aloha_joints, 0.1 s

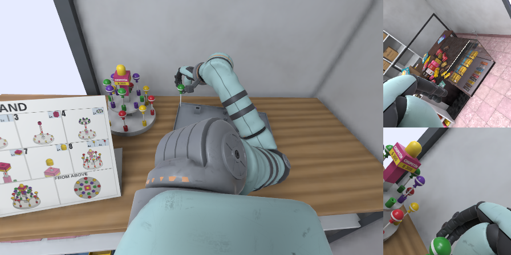R joints -38 27 79 125 80 -83 33, 100 -668 195, 23 -24 -94, 59 -74 33, 20, tips 12 23 104, 20 55 105, 5 55 105. L joints 106 93 -55 112 135 -113 84, 415 292 456, 1 0 -100, -100 0 -1, 81, tips 13 10 103, 18 -89 104, 3 -90 105. Torso joints 281. Base. Head -85 44. Camera 42 -83 564, 1 -72 -69, -99 -9 9
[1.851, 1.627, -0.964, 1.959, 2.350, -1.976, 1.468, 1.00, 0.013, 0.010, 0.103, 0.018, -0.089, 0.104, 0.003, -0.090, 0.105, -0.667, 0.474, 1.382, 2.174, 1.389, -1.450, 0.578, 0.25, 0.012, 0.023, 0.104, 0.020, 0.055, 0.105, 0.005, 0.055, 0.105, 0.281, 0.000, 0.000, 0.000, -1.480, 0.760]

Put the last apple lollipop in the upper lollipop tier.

[1.850, 1.627, -0.964, 1.959, 2.349, -1.975, 1.467, 1.00, 0.013, 0.010, 0.103, 0.018, -0.089, 0.104, 0.003, -0.090, 0.105, -0.597, 0.603, 1.290, 2.159, 1.292, -1.499, 0.728, 0.07, 0.013, 0.033, 0.102, 0.019, 0.049, 0.103, 0.005, 0.050, 0.103, 0.282, 0.000, 0.000, 0.000, -1.480, 0.760]
